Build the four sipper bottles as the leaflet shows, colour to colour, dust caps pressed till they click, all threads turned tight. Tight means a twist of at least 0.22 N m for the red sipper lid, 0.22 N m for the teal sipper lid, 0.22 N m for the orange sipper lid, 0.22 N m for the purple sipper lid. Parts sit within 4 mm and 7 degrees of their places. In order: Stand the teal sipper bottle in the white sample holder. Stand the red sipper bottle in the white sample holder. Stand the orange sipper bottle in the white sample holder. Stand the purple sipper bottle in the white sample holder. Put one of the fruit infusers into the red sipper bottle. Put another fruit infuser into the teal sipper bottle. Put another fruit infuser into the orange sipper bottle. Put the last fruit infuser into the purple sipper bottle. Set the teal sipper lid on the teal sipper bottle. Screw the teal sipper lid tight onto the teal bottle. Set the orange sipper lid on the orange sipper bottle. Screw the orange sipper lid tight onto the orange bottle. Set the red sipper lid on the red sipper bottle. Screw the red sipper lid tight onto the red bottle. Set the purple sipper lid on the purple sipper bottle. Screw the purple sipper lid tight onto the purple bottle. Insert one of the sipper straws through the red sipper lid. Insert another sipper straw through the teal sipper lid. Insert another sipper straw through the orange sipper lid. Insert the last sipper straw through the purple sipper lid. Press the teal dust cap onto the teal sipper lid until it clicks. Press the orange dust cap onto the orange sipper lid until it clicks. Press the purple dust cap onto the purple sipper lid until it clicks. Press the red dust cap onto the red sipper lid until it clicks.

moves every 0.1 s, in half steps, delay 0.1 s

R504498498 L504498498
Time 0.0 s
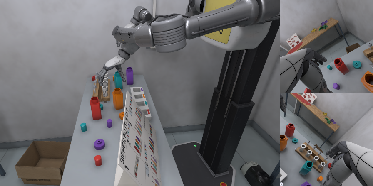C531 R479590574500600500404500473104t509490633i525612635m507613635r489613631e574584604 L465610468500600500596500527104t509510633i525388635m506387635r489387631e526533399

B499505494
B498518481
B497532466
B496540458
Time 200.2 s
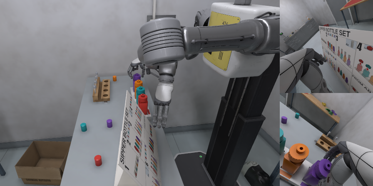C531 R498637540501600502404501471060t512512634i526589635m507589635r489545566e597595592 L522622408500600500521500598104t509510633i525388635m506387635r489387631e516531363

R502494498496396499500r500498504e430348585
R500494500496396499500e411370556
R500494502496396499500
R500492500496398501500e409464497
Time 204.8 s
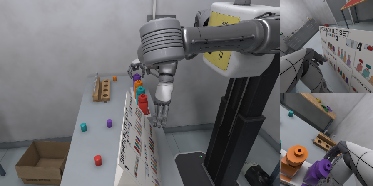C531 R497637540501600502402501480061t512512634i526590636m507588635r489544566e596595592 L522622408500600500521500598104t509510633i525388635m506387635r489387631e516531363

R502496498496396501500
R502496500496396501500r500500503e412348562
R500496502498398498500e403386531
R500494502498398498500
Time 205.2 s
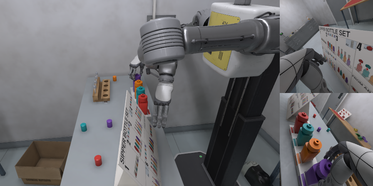C531 R498638540500600502445502416061t512512634i526589636m507589635r490543571e580565605 L522622408500600500521500598104t509510633i525388635m506387635r489387631e516531362

R502492498496396499500
R501492496496396499500
R501492496498394498500
R501494496500406498500t501504500i500497500m500497500
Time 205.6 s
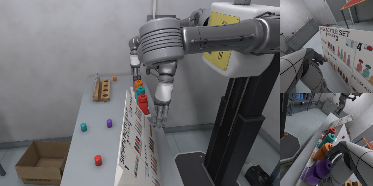C531 R497637540499600500520501402061t512512634i526589636m507589635r490543571e562566601 L522622408500600500521500598104t509510633i525388635m506387635r489387631e516531363

R501496496500428498500t501506500i500495500m500495500
R502496498502454498500
R504496497502480498500t501504500i500495500m500495500
Rt501503500i500494500m500495500
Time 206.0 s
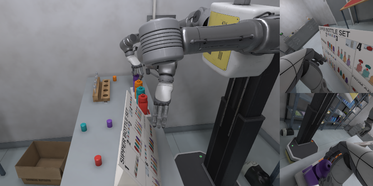C531 R497637540499600500562500421051t513517634i526585636m507584635r490543571e554568596 L522622408500600500521500598104t509510633i525388635m506387635r489387631e516531363

Rt501503500m500495500
Rt500499500i500494500m500501500
Rt500504500i499498500m500499500
R502498498500510500500t501511499i499496499m500496499r500501497
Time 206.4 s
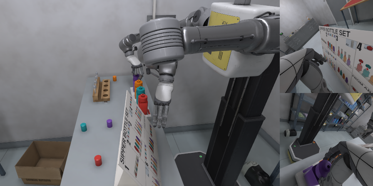C531 R497637540500600500562500422048t513517634i526580636m507582635r490543571e554569596 L522622408500600500521500598104t509510633i525388635m506387635r489387631e516531363

R502498500500532500500t501518497i499494498m500493498r500500497
R504498499500560500500t501516497i499493498m500493498r500500497
R504498499500584502500t501516497i499491498m500492498r500500497
R504498499500598502500t501515498i499490499r500500497
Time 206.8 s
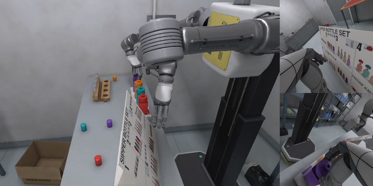C531 R497637540501600501533500406044t514520634i526581635m507581635r490543568e563566601 L522622408500600500521500598104t509510633i525388635m506387635r489387631e516531363

R502498500500604502500t501515498r500500497
R502500500500604502500t501515498r500500497e576482523
R504500499500600502500t501516497r500501497e576514511
R506500497500598502500t501516497r500501497
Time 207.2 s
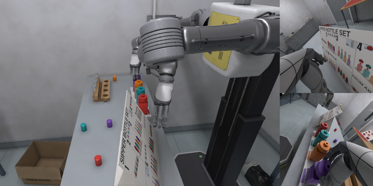C531 R497637540502600501458502409044t514520634i526580636m507580635r490544564e579563606 L522622408500600500521500598104t509510633i525388635m506387635r489387631e516531362

R503500495501600504500t501516497e592624466
R504500497501604506500t501516497r500501498
R504498499503606504500t501516497
R502500498502606502500t501516497r499501499
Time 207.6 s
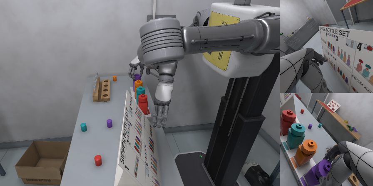C531 R497637540501600499407501463044t514520634i526580636m507580635r489545561e596591594 L522622408500600500521500598104t509510633i525388635m506387635r489387631e516531362

R502500498502606502500t501516497r499501499
R502500498504596501500t500509499i499495499m500496499r500501500
R501498496504574499500t500501500i500499500m500499500r501500500
R503498495504548499500t500499500i500501500m500501500
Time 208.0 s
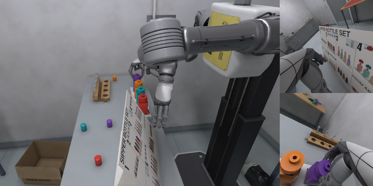C531 R497637540500600499406500535045t513520634i526580636m507581635r489546560e593614573 L522622408500600500521500598104t509510633i525388635m506387635r489387631e516531363

hold
R502498500502494500500t500499500i500501500m500501500
R502498500500472500500i500501500m500501500
R504498499500446500500t499496500i500505500m500505500
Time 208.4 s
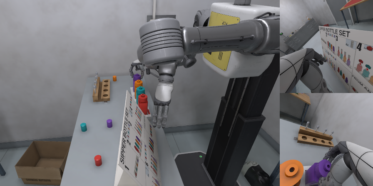C531 R497637540500600500410500543048t513518634i527582636m507582635r490546561e593614573 L522622408500600500521500598104t509510633i525388635m506387635r489387631e516531363

R502498500500420500500t499494500i499509500m500507500r500498505
R502498500500402500500t499495500i499507500r500499506
R504498499498396500500t500498500i499503500r499499507
R504496497498396500500r500499506
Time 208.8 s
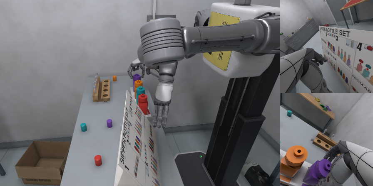C531 R497638540501600502402501482061t512512634i526590636m507589635r490544565e596592593 L522622408500600500521500598104t509510633i525388635m506387635r489387631e516531363

R502494498496396501500
R500494498496396499500r500499503e406334560
R500494502498400498500
R500494502498404498500e411438501
